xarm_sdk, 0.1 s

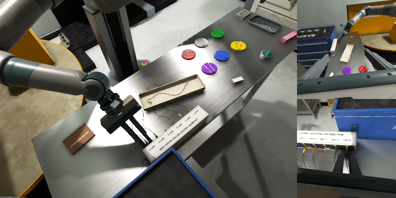R 717 -393 28, 64 9 -76, -8 -98 -18, 15. L 646 162 293, -6 -92 -38, -100 4 5, 128. Camera 901 -472 600, -46 30 -84, 67 74 -10
right.set_servo_cartesian([716.7, -393.5, 28.4, -166.5, -38.4, -13.3])
right.set_gripper_position(100)
left.set_servo_cartesian([645.5, 161.9, 292.7, 173.2, -67.3, -86.1])
left.set_gripper_position(850)

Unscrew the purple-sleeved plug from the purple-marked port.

right.set_servo_cartesian([718.5, -394.4, 33.1, -144.8, -34.1, -26.3])
left.set_servo_cartesian([645.7, 162.1, 292.6, 173.3, -67.3, -86.2])
